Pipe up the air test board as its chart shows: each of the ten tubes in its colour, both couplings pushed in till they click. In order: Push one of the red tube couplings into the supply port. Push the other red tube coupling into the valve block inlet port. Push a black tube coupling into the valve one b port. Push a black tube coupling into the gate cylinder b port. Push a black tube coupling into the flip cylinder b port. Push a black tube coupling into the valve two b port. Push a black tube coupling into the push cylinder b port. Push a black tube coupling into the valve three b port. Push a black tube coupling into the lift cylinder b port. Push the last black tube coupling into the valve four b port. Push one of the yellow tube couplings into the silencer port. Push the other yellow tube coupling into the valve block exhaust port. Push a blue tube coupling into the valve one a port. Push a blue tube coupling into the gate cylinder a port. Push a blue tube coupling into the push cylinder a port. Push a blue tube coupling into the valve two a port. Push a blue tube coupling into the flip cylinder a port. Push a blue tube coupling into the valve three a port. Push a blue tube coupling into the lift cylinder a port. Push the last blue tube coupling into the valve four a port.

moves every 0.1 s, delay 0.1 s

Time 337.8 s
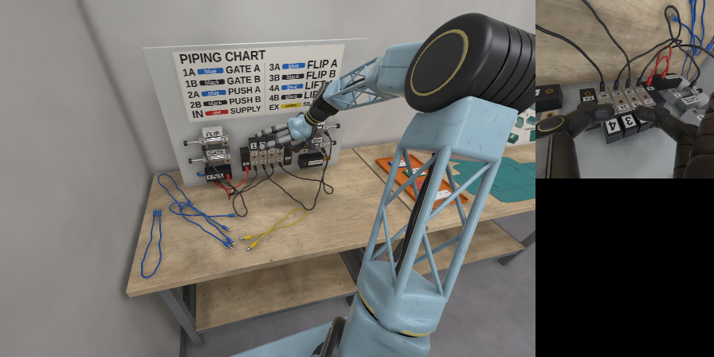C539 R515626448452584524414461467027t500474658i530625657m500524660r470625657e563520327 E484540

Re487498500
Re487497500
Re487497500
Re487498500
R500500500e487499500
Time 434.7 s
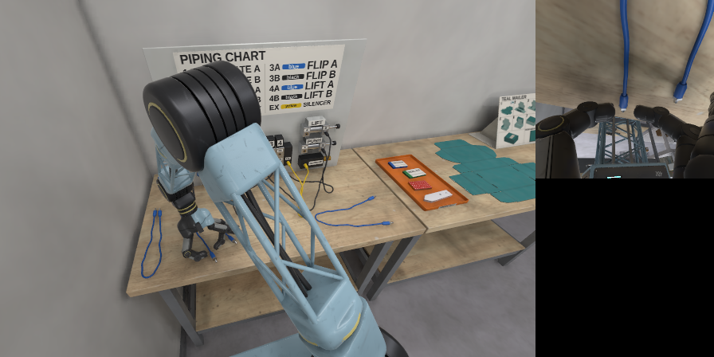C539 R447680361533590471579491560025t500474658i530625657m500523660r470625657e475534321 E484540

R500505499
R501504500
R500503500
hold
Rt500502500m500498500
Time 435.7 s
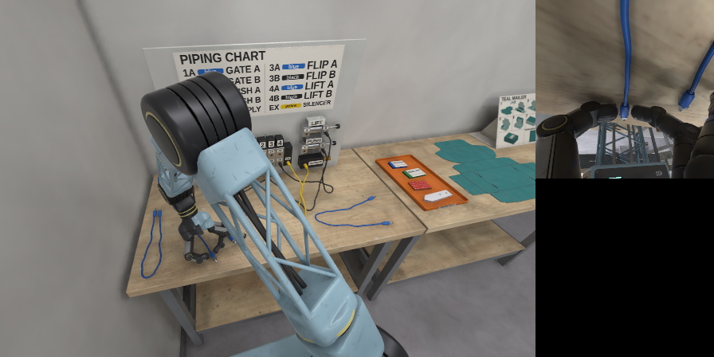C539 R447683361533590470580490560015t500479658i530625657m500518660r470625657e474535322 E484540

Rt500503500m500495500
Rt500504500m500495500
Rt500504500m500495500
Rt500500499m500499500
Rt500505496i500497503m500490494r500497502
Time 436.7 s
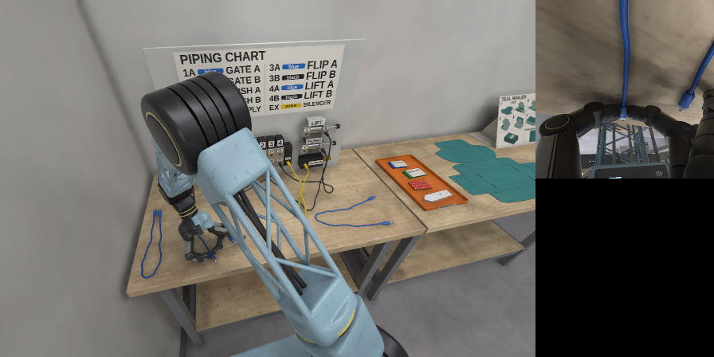C539 R447683361533590470580490560006t500482658i530616664m500512660r470616664e474535322 E484540

R501502500t500509495i500492505m500485492r500492505
Rt500511494i500492505m500482490r500492505
R500503500t500513493i500492505m500480488r500492505
Rt500514491i500492505m500477485r500492505
Rt500516490i500492505m500475483r500492505
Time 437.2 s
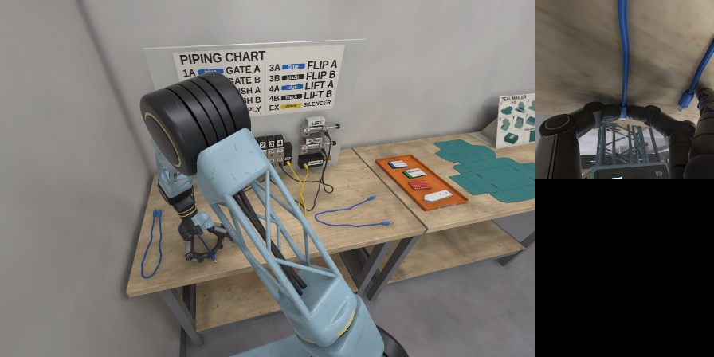C539 R447683361533590471580490560006t500482658i530612667m500512660r470605671e474535321 E484540

Rt500517489i500492505m500473481r500494503
Ri500492505
hold
R501501500i500492505r500497501
R501499500
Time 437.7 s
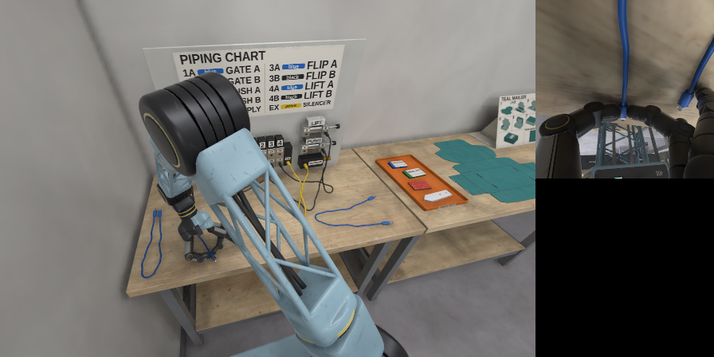C539 R447683361534590471580489560006t500482658i530611668m500512660r470597675e474535321 E484540

R500493500
R500485500i500492505
R501474501499498501500i500492505
R501465503499496500500t500515491i500491504m500477485r500498501
R502458507500489499500t500511493i500492504m500482489r500494502
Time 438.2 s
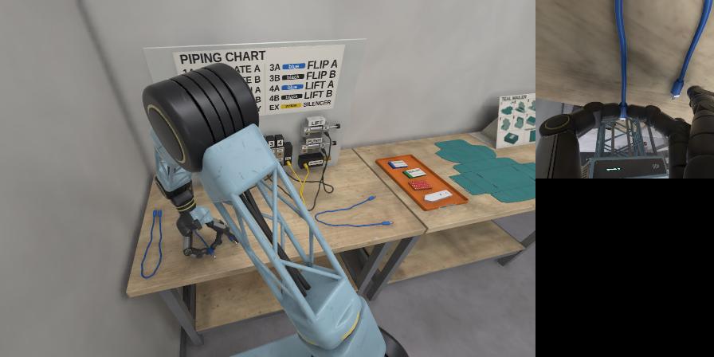C539 R447672361534590472578490562005t500482658i530600674m500511660r470595676e478530318 E484540

R502455512500482499500t500510494m500485491r500496502
R504454518501473499500t500512493i500496502m500483489r500499500
R505455523501466499500t500514491i500498501m500480487r500502499
R506457523502462499500t500516490i500499500m500478485r500503499
R508461522502460499500t500517489m500475483
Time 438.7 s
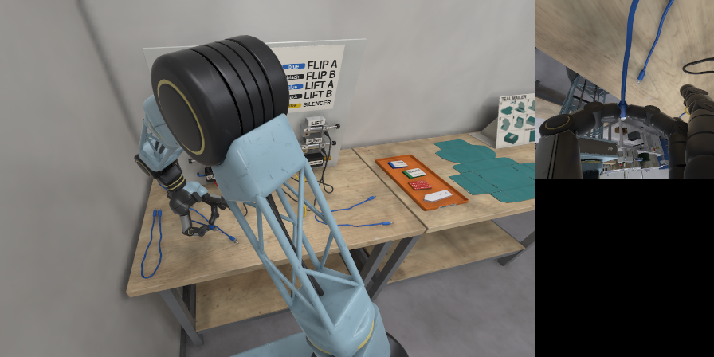C539 R450648372543590495536488593005t500482659i530593677m500511660r470593677e489520308 E484540

R510469517502458499500t500518488i500501499m500474482
R512479512503457500500
R514489507503455501500
R516495503502454501500
R516499503502454501500
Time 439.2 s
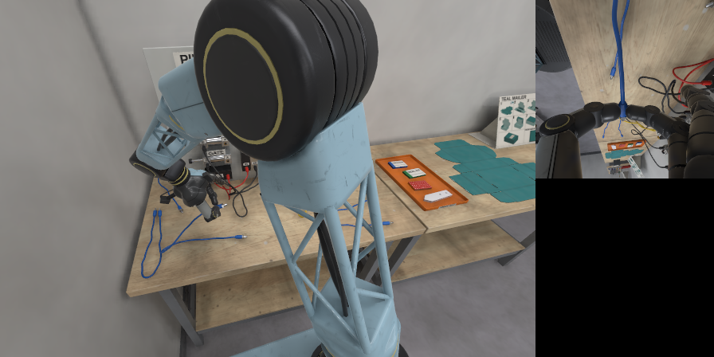C539 R456637379531590531457484589005t500482659i530594676m500511660r470594677e507510295 E484540

R515500506502456502500
R512501512501462502500
R508502518501468502500
R505503524500473502500
R503503527500477502500
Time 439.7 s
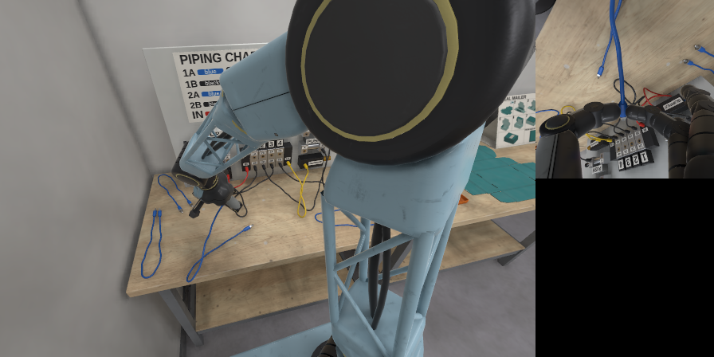C539 R461638387502589545411482541006t500482659i530594676m500511660r470594677e521506288 E484540

R501503530500481502500
R500503530500483502500
R500503529500484502500
R501503528500485501500
R500503528500486501500
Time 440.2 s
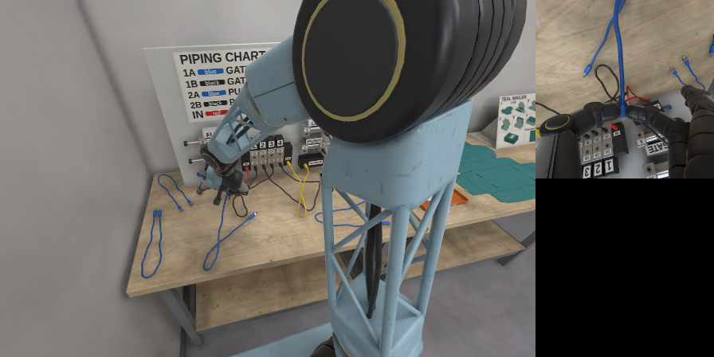C539 R461640403486589542403480510006t500482659i530594676m500511660r470594677e522507297 E484540

R500503528500486502500e503506522
R500502529500486502500e503506523
R500503528500486501500e504507526
R500503529500486501500e505508528
R498505532500486501500e506511532
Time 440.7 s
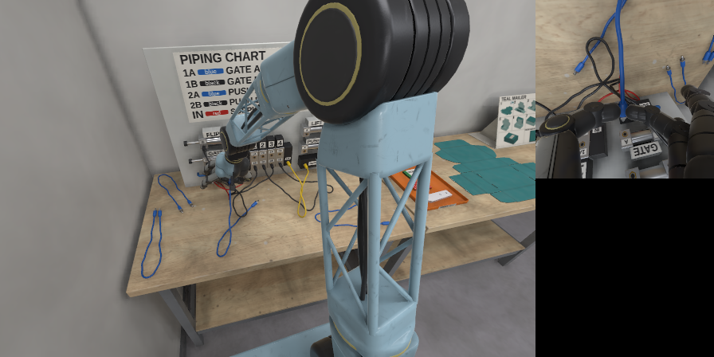C539 R460641418474589537404478485006t500482659i530594676m500511660r470594677e524511311 E484540

R497508538500487501500e507516540
R495510540500490501500t500520487m500473481e506518541
R495510536500495501500e502517535
R494508528e498514526
R494506522500500501500e496511519
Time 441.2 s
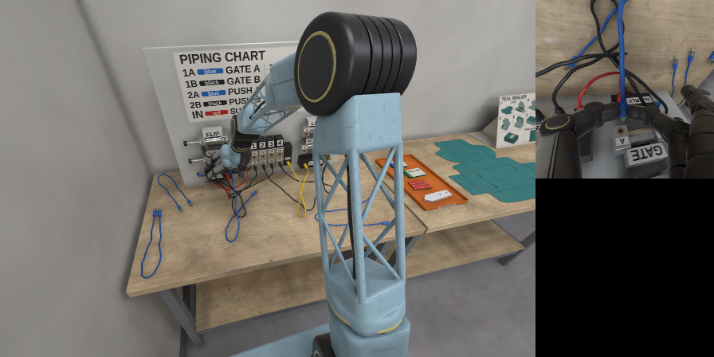C539 R458646437468589532407478470005t500482659i530594676m500511660r470593677e525520330 E484540

R496504516
R498502509
R498500504
R499499501
hold
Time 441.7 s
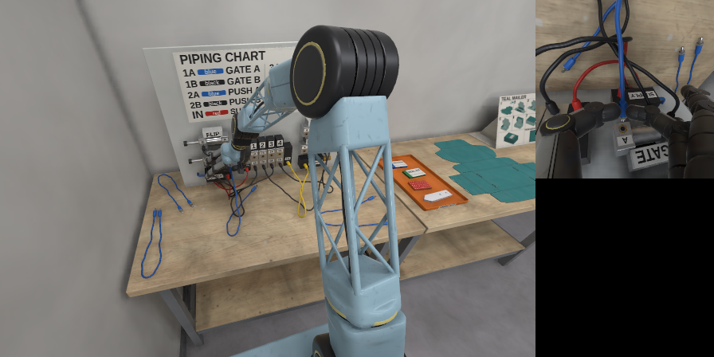C539 R457647442467589532408477470005t500482660i530594676m500511660r470593677e524522334 E484540

hold
hold
R498497502
R498493505498501499500
R498492507496501499500
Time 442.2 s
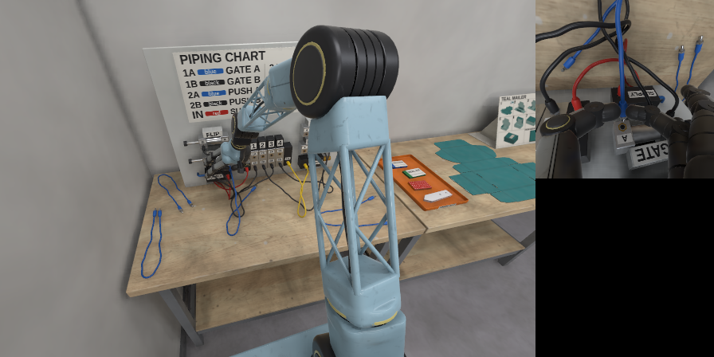C539 R456646443467589532408477470005t500482660i530594676m500511660r470593677e524522334 E484540

R498493507
R498497505498501500500
R498499503
R498501502
R499500501499501499500
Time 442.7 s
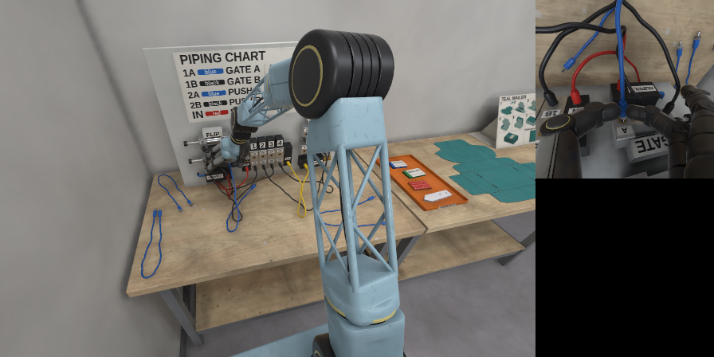C539 R456645445467590529408476470005t500482660i530594676m500511660r470594677e524524336 E484540

hold
hold
R499500500
hold
hold
hold
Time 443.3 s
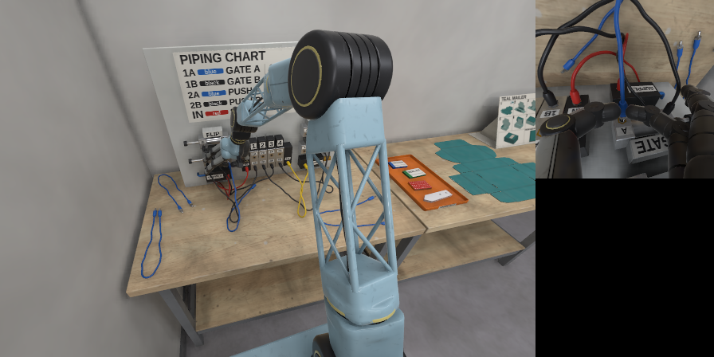C539 R456645445467590529408476470005t500482660i530594676m500511660r470594677e524524336 E484540

R499501502
R498502504498501499500
R497502505
R497501505
R497501504
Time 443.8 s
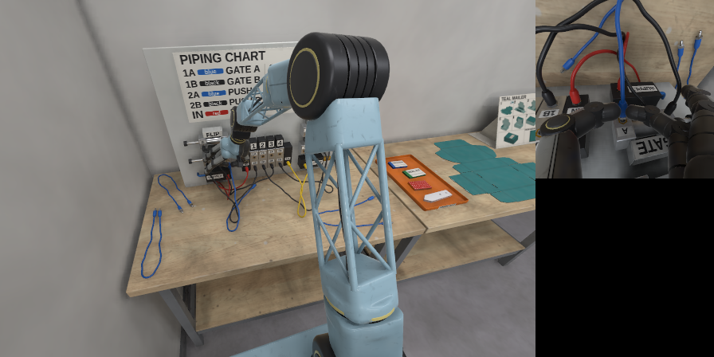C539 R455645446467590528408476470005t500482660i530595676m500511660r470594677e523525338 E484540

R496500505
R496500507
R496499508
R496499508
hold
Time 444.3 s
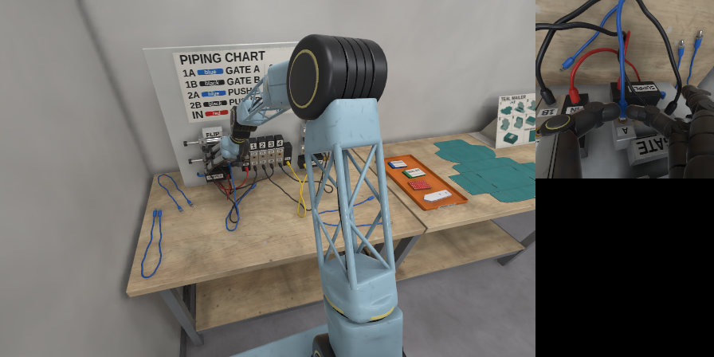C539 R455645447467590528408476469005t500482660i530595676m500511660r470595677e523525339 E484540

hold
hold
hold
hold
hold
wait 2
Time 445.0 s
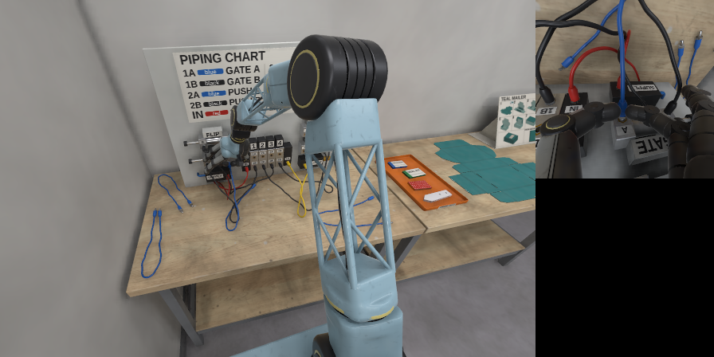C539 R455645448467590528408476468005t500482660i530595676m500511660r470594677e524525339 E484540

hold
R498500505
R499500504
R500500503
R500500502
hold
R500500501
R499501500
hold
R500500499
R500499499
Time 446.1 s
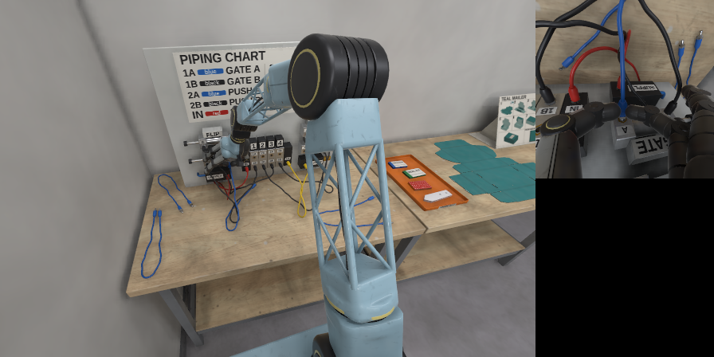C539 R455645447467590528408476468005t500482660i530595676m500511660r470594677e524525338 E484540

R499499499
R500500498
R501500499
R501499500
R500499501
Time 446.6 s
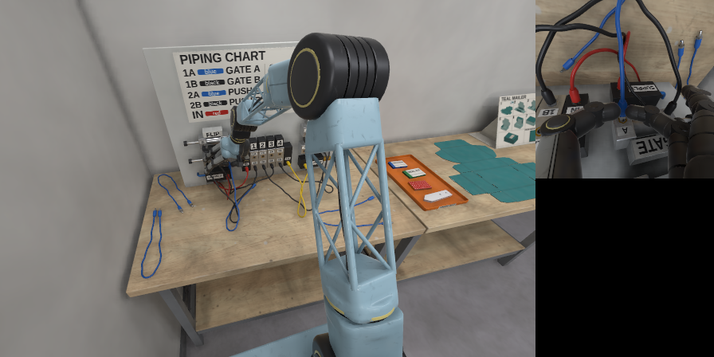C539 R455645446467590528408476470005t500482660i530595676m500511660r470594677e524525338 E484540

hold
R500499502
R500500501
R501501500
hold
R500501499
R499501498
